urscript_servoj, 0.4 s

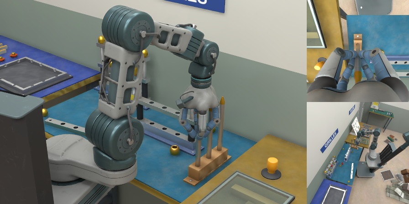R joints 91 -69 4 119 0 57 -52, 350 -282 967, 0 0 -100, 86 51 0, 14, tips 0 -16 157, 16 0 158, 0 17 158, -16 0 158. Torso joints 583. Base. Camera -829 -721 1709, 80 40 -45, 45 -90 -1
servoj([1.5899, -1.2127, 0.0732, 2.0701, 0.0015, 0.9979, -0.9095])
rq_move(233)
set_thumb([0.000, -0.016, 0.157])
set_index([0.016, 0.000, 0.158])
set_middle([0.000, 0.017, 0.158])
set_ring([-0.016, 0.000, 0.158])
set_torso([0.583])
set_base([0.000, 0.000, 0.0000])

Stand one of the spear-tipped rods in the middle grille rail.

servoj([1.5591, -1.1800, -0.0119, 1.9722, 0.0024, 1.1815, -0.9124])
rq_move(255)
set_thumb([0.000, 0.006, 0.146])
set_index([-0.013, 0.000, 0.139])
set_middle([0.000, -0.014, 0.138])
set_ring([0.013, 0.000, 0.138])
set_base([0.000, 0.000, 0.0001])
